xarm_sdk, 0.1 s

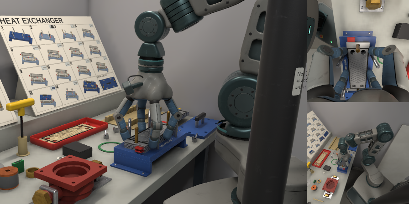R 369 116 67, 0 0 -100, 98 -20 0, 82, tips 0 -50 157, 51 0 157, 0 51 157, -50 0 157. Base. Camera -356 491 369, 85 -45 -26, -46 -89 5
arm.set_servo_cartesian([368.6, 116.4, 66.8, 179.8, -0.1, 78.7])
arm.set_gripper_position(435)
arm.move_thumb(0.0, -50.2, 156.7)
arm.move_index(51.0, 0.0, 157.2)
arm.move_middle(0.0, 50.9, 157.0)
arm.move_ring(-50.5, 0.0, 157.1)
base.move(0.0, 0.0, 0.0)

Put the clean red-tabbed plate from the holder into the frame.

arm.set_servo_cartesian([368.9, 116.2, 65.7, 179.9, -0.1, 78.7])
arm.set_gripper_position(470)
arm.move_thumb(0.0, -54.6, 156.6)
arm.move_index(55.4, 0.0, 157.2)
arm.move_middle(0.0, 55.3, 157.0)
arm.move_ring(-54.9, 0.0, 157.1)
base.move(0.1, 0.0, 0.0)
